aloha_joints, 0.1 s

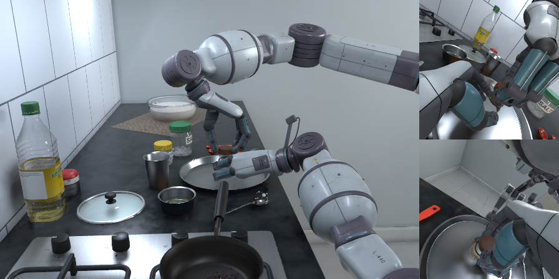R joints 139 34 -109 73 128 -114 -140, 750 -242 996, 0 0 -100, -100 0 0, 33, tips 21 29 153, 34 82 155, 9 82 154. L joints 90 16 -72 112 0 -76 138, 747 -233 935, 45 -77 -45, -86 -50 0, 36, tips 22 -28 153, 30 -85 154, 6 -84 154. Torso joints 347. Camera 811 789 1358, -1 -95 -31, -100 2 -2
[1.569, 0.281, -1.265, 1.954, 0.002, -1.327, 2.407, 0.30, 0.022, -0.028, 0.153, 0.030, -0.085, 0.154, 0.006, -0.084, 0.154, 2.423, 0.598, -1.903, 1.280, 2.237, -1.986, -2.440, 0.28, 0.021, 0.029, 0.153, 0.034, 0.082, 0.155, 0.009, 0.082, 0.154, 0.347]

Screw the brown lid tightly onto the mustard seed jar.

[1.569, 0.281, -1.265, 1.953, 0.002, -1.327, 2.407, 0.18, 0.024, -0.053, 0.147, 0.029, -0.069, 0.150, 0.006, -0.077, 0.152, 2.408, 0.599, -1.900, 1.282, 2.227, -1.976, -2.442, 0.15, 0.023, 0.041, 0.151, 0.033, 0.075, 0.153, 0.009, 0.076, 0.152, 0.347]
